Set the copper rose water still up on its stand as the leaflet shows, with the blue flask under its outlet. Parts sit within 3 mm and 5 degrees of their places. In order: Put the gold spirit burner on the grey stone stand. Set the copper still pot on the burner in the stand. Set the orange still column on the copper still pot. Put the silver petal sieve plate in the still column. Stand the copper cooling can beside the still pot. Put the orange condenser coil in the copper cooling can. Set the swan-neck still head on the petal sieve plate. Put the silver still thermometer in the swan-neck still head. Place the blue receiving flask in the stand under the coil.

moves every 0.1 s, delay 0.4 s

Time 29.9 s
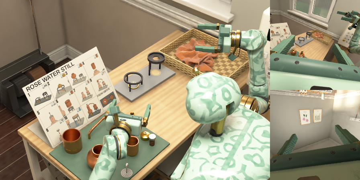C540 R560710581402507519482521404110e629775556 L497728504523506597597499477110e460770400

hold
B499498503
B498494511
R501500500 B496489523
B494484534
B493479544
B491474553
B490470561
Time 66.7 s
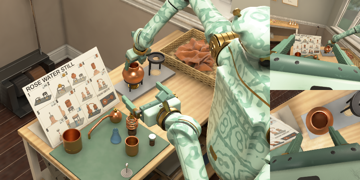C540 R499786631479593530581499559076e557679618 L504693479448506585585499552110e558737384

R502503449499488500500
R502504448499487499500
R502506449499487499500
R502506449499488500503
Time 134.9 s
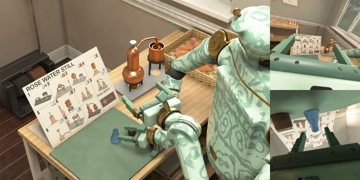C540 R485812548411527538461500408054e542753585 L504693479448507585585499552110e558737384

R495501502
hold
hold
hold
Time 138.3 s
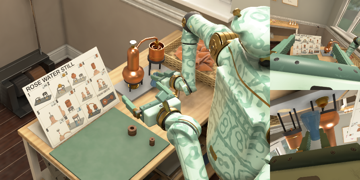C540 R525800636435527571426499432025e562716620 L504693479448507585585499552110e558737384

R513509516
hold
R501501500
hold
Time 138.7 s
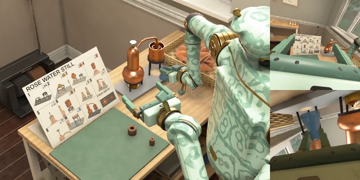C540 R537805654440527575422499438025e564718620 L504693479448507585585499552110e558737384

hold
hold
hold
hold
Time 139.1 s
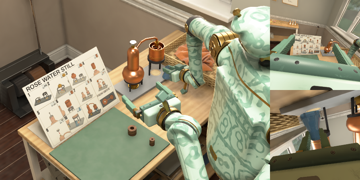C540 R540808659440527576421499438025e565720619 L504693479448507585585499552110e558737384

R500500499
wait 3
R497504505e496503498
R494507510
R491507513
R490504514
R488502515
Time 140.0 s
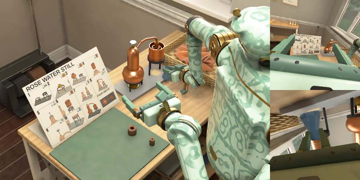C540 R540808658440527576421499438025e565721619 L504693479448507585585499552110e558737384

R487501515
R486500514
R487499513
R489499512
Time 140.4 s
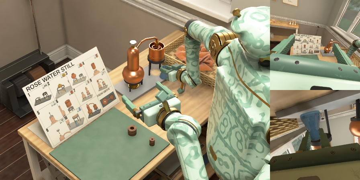C540 R536811664440527576421499438025e564723618 L504693479448507585585499552110e558737384

R491500510
R493500507
R495500505
R497501503
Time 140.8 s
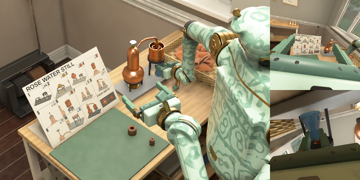C540 R530811670440527576421499438025e563724617 L504693479448507585585499552110e558737384

R499502502
R500502501
R500501500
hold
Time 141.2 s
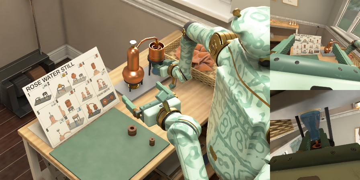C540 R526811674440527576421499438025e562725617 L504693479448507585585499552110e558737384

hold
R500500500500500500511
hold
hold
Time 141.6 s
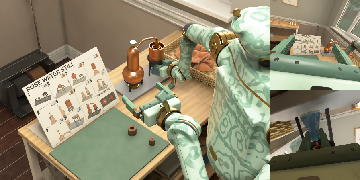C540 R526812674440527575421499438025e562727616 L504693479448507585585499552110e558737384

hold
R504499495
R510498488
R514498482
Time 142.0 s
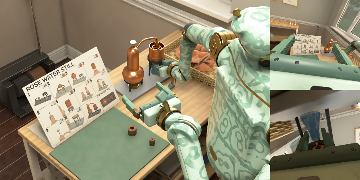C540 R526812674440527576421499438036e562727616 L504693479448507585585499552110e558737384

R517498478
R519497475500500500504
R521497473
R520491473500500500527
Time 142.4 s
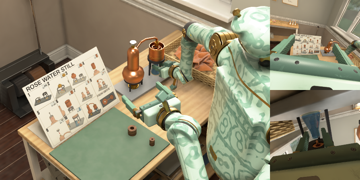C540 R528812672440527576421499438036e563726617 L504693479448507585585499552110e558737384

R518479477
R513473483500500500515
R508474489
R504481495
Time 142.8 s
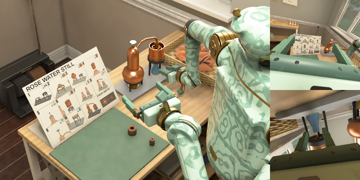C540 R536811661441528576421499438040e564723618 L504693479448507585585499552110e558737384

R502491499501499501500
hold
R500500500
hold
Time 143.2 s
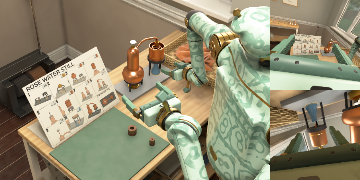C540 R542801653441529576421499439080e564714621 L504693479448506585585499552110e558737385

hold
hold
hold
hold
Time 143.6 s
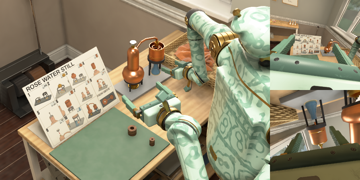C540 R543799653440527575422499438080e565713621 L504693479448507585585499552110e558737384

hold
hold
hold
hold
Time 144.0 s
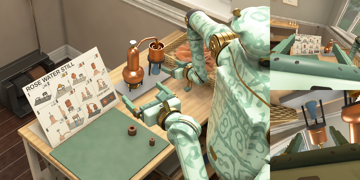C540 R543799653440527575422499438080e565713621 L504693479448507585585499552110e558737384

hold
hold
hold
hold
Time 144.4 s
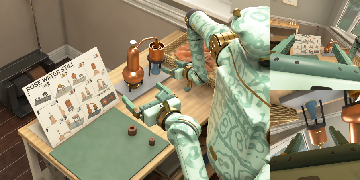C540 R543799653440527575422499438080e565713621 L504693479448507585585499552110e558737384

done
